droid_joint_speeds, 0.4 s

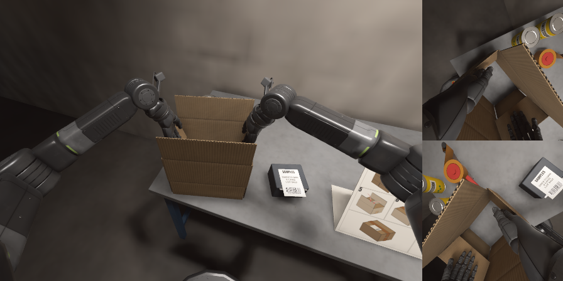R joints 71 29 -74 89 79 -69 144, 522 0 249, 9 88 -46, 16 -47 -87, 28, tips 56 104 74, 27 144 97, 3 150 106, -17 143 99, -39 121 88. L joints 59 38 -55 91 77 -79 130, 523 99 249, 8 -88 -46, -16 -47 87, 28, tips 56 -104 74, 26 -144 97, 5 -149 106, -17 -143 99, -40 -122 85. Torso joints 373. Base. Head 5 47. Camera 72 7 705, 68 6 -73, 9 -100 0

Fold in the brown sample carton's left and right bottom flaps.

[0.00, 0.00, 0.00, 0.00, 0.00, 0.00, -0.01, 0.69, 0.000, 0.000, 0.000, 0.000, 0.000, 0.000, 0.002, 0.007, -0.008, 0.000, 0.002, -0.001, 0.000, 0.000, 0.000, 0.00, 0.00, 0.00, 0.00, 0.00, 0.00, 0.00, 0.69, 0.000, 0.000, 0.000, 0.000, 0.000, 0.000, -0.001, -0.008, -0.009, -0.001, -0.002, -0.002, 0.000, 0.000, 0.000, 0.000, 0.000, 0.000, 0.000, 0.00, 0.00]
